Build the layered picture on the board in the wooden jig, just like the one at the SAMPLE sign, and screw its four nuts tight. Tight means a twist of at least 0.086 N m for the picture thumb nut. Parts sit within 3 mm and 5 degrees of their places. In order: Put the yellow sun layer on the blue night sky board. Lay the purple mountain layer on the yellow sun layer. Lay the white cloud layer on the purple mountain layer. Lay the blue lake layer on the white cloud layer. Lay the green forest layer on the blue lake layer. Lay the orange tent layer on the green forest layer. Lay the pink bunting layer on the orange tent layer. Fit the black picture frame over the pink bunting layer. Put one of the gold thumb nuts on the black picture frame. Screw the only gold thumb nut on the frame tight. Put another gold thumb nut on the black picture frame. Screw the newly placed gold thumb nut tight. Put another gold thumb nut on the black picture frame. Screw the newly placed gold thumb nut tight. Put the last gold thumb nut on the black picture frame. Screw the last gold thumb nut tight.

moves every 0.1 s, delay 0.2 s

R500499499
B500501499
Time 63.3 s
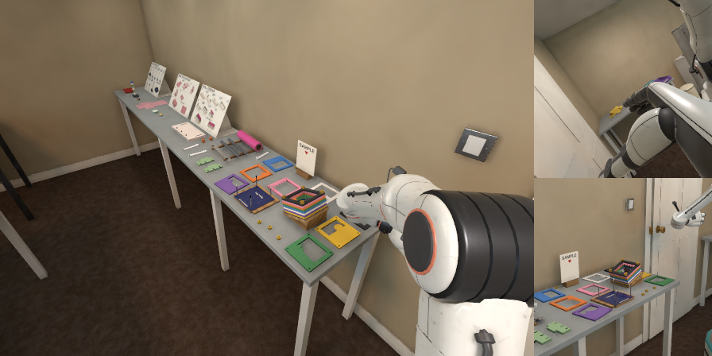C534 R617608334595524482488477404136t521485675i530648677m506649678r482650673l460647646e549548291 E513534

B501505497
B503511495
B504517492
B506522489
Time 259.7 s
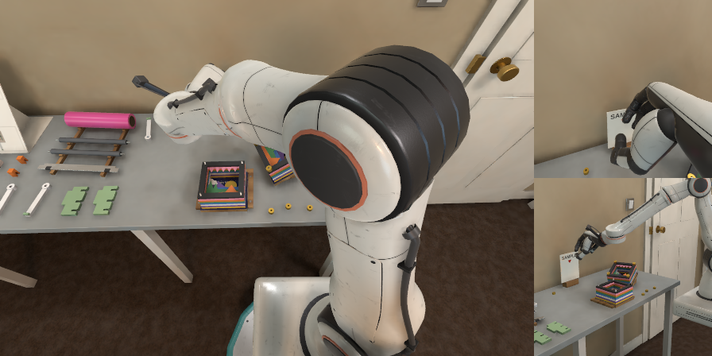C555 R452620411467574559558467575013t524542655i525591657m509562605r486557594l470556584e519534282 E500554

B499542500
B499550500
B499556500
B498561501
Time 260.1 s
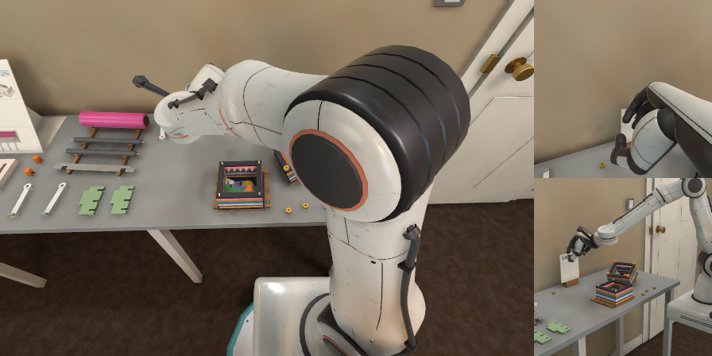C555 R452620411467574559558467575013t524542655i525591657m509562605r486557594l470556584e518534282 E500554

B498564501
B499566500
B499566500
B499563500
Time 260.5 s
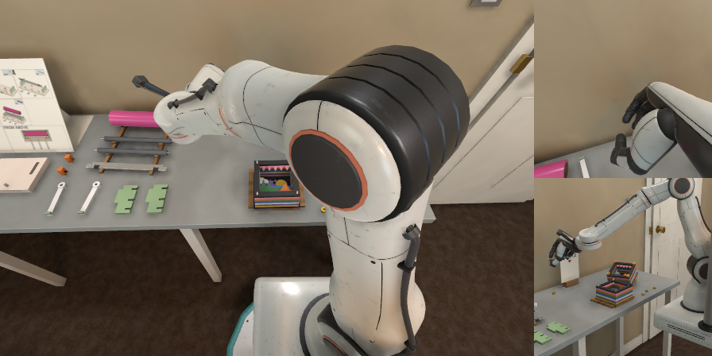C555 R452620411467574559558467574013t524542655i525591657m509562605r486557594l470556584e519534282 E500554

B498558500
B498554501
B499547501
B500538500
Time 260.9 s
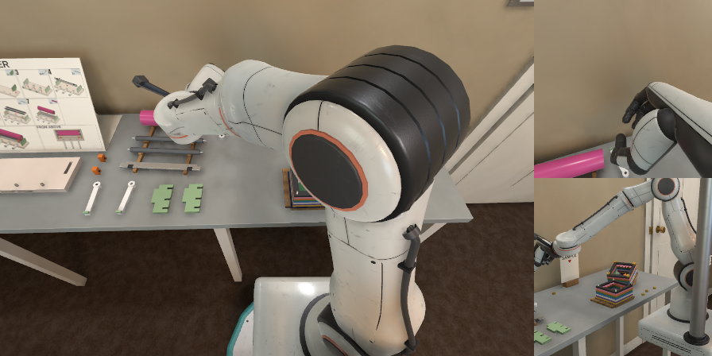C555 R453620411467574559558467574013t524542655i525591657m509562605r486557594l470556584e519534282 E500554

B500529500
B499518500
B499508500
hold
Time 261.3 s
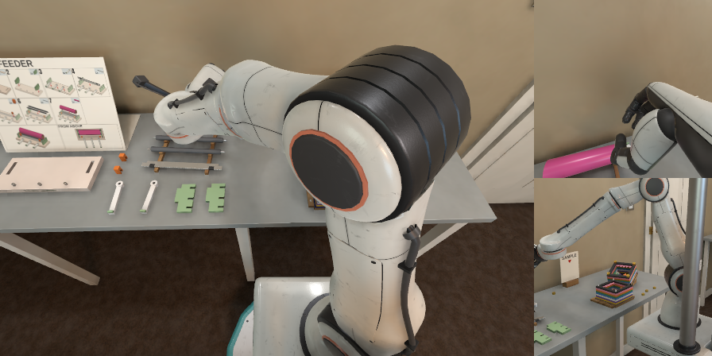C555 R453620411467574559558467574013t524542655i525591657m509562605r486557594l470556584e520534282 E500554

hold
hold
hold
R508503502500501499500
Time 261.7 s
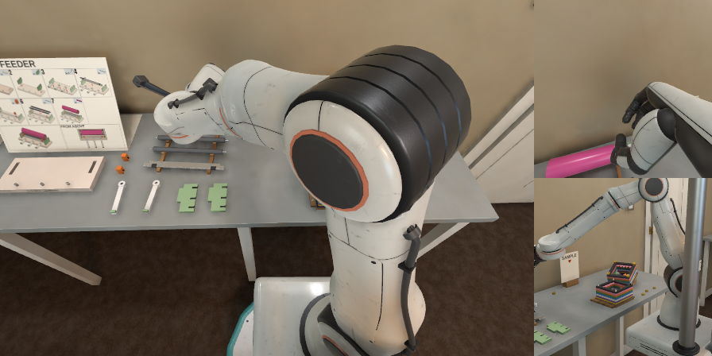C555 R452620411467574559558467574013t524542655i525591657m509562605r486557594l470556584e519534282 E500554

R518509504
R529515508501501498500
R538520511502502496500
R542523512501503496500
